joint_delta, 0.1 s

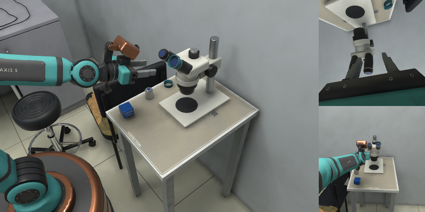R joints -17 -24 139 -30 -7 27, 561 164 227, 89 33 -31, -36 93 -4, 58. Camera 516 -572 777, 7 70 -71, 99 -16 -5

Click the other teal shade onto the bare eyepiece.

R429557467609608406500
